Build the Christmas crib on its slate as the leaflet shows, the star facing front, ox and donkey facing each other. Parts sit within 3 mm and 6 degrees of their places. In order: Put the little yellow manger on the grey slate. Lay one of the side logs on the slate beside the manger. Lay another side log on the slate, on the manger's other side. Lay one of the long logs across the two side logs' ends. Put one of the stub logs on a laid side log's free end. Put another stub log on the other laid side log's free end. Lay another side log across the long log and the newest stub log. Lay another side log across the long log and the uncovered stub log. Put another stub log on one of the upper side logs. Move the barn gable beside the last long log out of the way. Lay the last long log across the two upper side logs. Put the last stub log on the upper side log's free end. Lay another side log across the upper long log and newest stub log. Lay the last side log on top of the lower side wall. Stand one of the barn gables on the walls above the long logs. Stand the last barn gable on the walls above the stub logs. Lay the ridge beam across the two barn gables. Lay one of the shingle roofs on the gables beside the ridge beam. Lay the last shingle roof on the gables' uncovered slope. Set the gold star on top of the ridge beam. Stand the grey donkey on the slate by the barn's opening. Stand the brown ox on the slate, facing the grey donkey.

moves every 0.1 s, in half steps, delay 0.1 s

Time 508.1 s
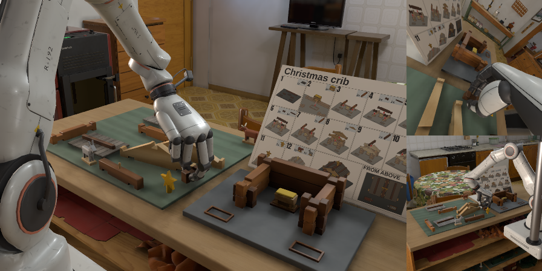C522 R496611463500600501566501425016t522547676i534583678m509584678r486559580l469559573e448487402

hold
Rr500502499
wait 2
R502506496503502499500
R502512496504504500500t501507498i499497499m500497499
R500510496t500502500i500499500m500499500
Rt500499500i500501500m500501500
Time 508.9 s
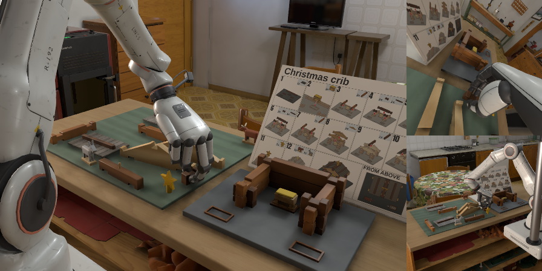C522 R496612462500600502565501424016t522546676i534584678m509584678r486561579l469559572e448487402

R499500497t500499500i500501500
Rt500498500i500502500m500502500
Rt500498500i500503500m500503500
Rt500495500i500507500m500507500r500499502l500499502
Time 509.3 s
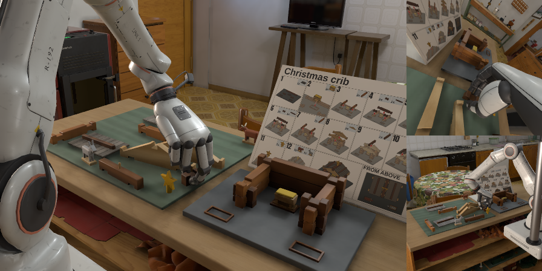C522 R496613462500600502565502424020t521544677i534585678m509585678r486561579l469559572e448487402

Ri500507500m500507500
Rr500497508l500499506
Rr500498506l501499504
R501496498l501498508
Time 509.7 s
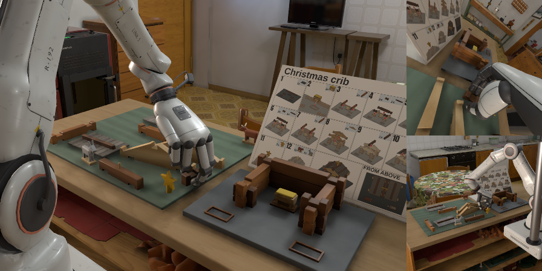C522 R496613463500600502565502424032t521540677i534593678m509593678r486559583l469558575e448487402

R501484498r500498505
R502470496t500498500i500502500m500502500l501499505
R502460496t500492500i500508500m500508500r500500503
R502456496500496500500t500488500i500512500m500512500r500501502
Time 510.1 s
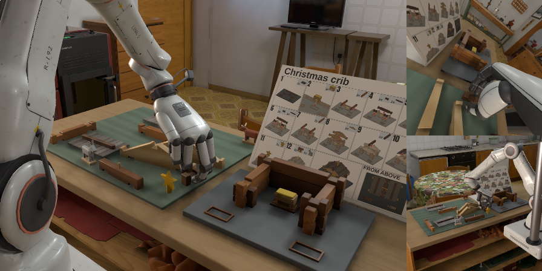C522 R496610462500600503565502424033t521539677i534594678m509594678r486556591l469555583e448486401

R501460498499482502500r500501502
R501468498497470501500r500500502
R501478498497464501500
R501486498496462500500
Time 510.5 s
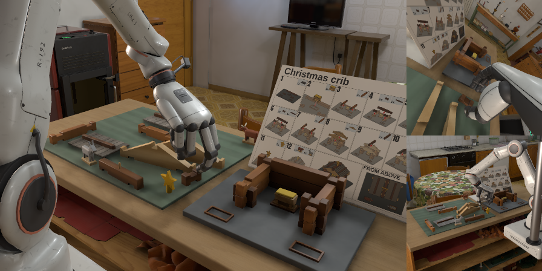C522 R496602462499600502574502433057t521528677i534605678m509606678r486557593l470555584e446482395

R500490500496464500500
R500492500497464501500
R500492500497464501500
R498492499496464500500
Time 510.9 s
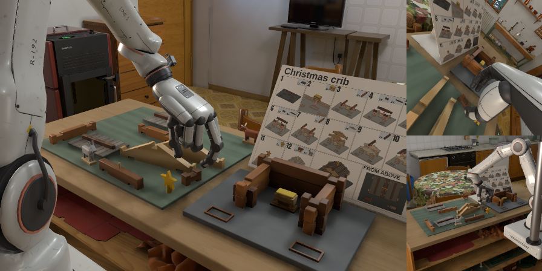C522 R496600463498600498590501456057t521527677i534606678m509606678r486557594l470555584e444479389

R498496499496464500500
R501496498497464501500
R501496498497464501500
R500496500498464499500
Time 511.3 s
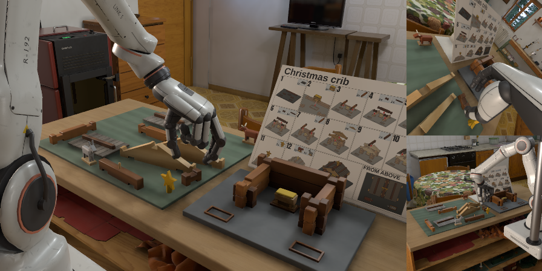C522 R496599463498600494598501482057t521527677i534606678m509606678r486557594l470555584e443477383

R498500499496464498500
R498500499496464498500
R500500500498464499500
R500502500498464499500
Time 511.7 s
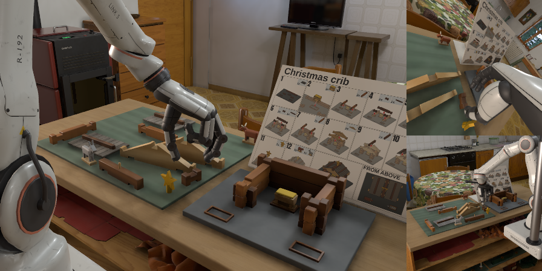C522 R496599463500600490600501507057t521527677i534606678m509606678r486557594l470555584e442475378

R498504499498464499500
R498504499497464497500
R499506497497464497500
R499508497499464497500
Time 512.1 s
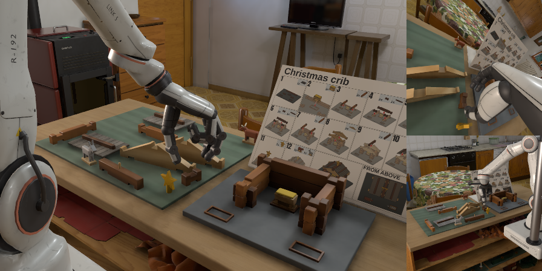C522 R496600463504599488593501538057t521527677i534606678m509606678r486557594l470555584e441474374

R499514497499464497500
R499518497498466499500
R500518500500476500500
R501516498501488498500
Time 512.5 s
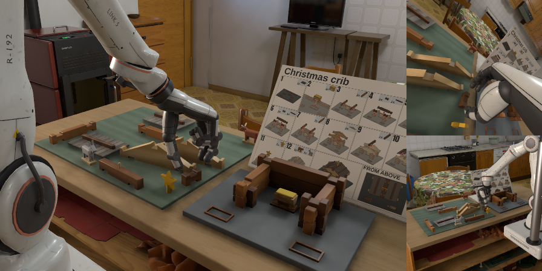C522 R496603463509599487579501561057t521527677i534606678m509606678r486557594l470555584e441474371

hold
R499502497502500501500
hold
hold
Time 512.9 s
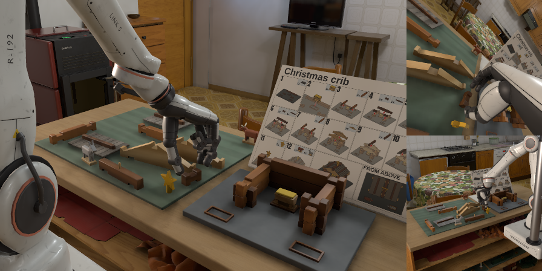C522 R496606463510599487575500566057t521527677i534606678m509606678r486557594l470555584e442474371

hold
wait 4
R502506501500498500500
R502514501
R503518499
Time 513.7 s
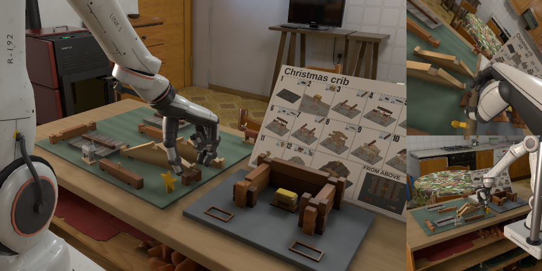C522 R496606463510599488575500566057t521527677i534606678m509606678r486557594l470555584e442474372

R501516498
R499516497
R499514497t500504500i499497500m500497500
R501512498t500506500i499494500m500495500
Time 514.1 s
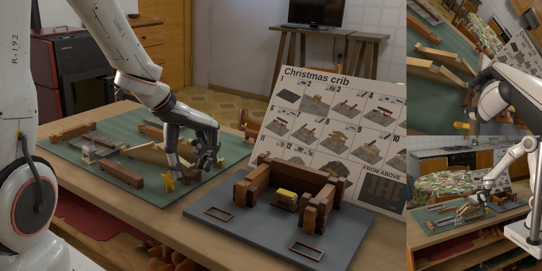C522 R496610463510599488575501566057t521527677i534606678m509606678r486557594l470555584e443475375

R500508500t500506500m500495500
Rt500499500i500499500m500495500
Rt500501500i500498500m500499500
Rt501506499i500497499m500498499r500501498l500500499
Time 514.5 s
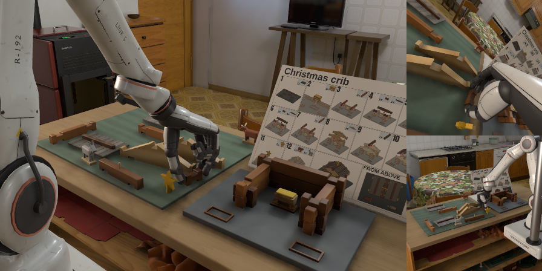C522 R496612464510599488575501566050t521530677i533601678m509601678r486557594l470555584e444475376

Rt501511498i500495499m500498499r500500496l501500496
R501496498t501511498m499496499r500500496l501501496
R502486496i499494499r500500496l501501496
R503472497498498499500m500495499r500500496l501501496
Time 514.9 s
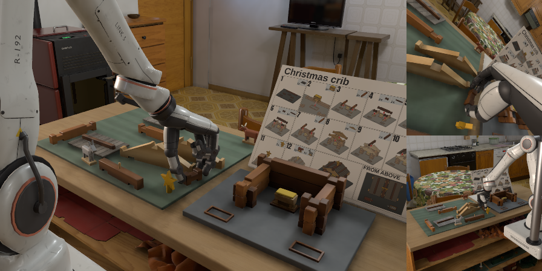C522 R496612463510599488575501566048t521532676i534601678m509601678r486557589l470556580e444475376

R508462492497488503500r500501496
R512456488493480506500r499501496l500501497
R517458486492476508500r499501496l500501497
R516466487494476508500
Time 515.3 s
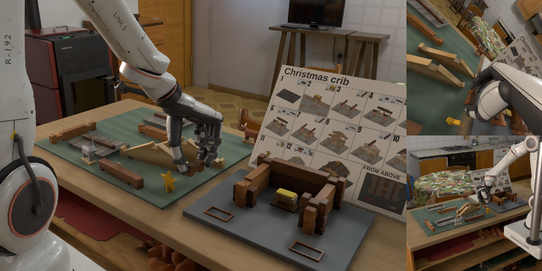C522 R497604462509599485568505574047t521532676i533600678m509600678r486558584l470557576e442474370

R516476487494476508500r500501497l500501497
R516478487495476507500
R517480486495476507500r500502498l500501498
R516482483495474507500
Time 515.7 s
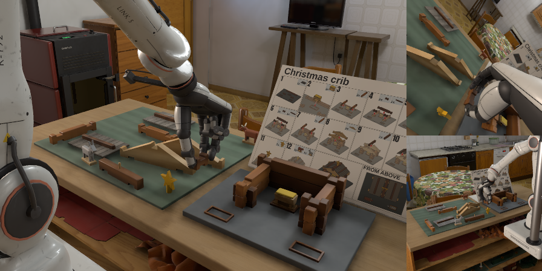C522 R501599459506598483553511584047t521532676i533600678m509600678r486559581l469559573e442473365

R518484484496474509500
R518484484496474509500r499502499
R518484484497472507500
R519484482499468508500
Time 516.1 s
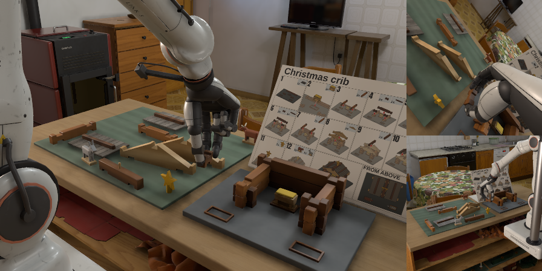C522 R504595456504598481534517592047t521532676i533600678m509600678r486561579l469559572e443473364

R520486478501466509500
R522486479501464509500
R522488479501464509500
R525490478501464509500
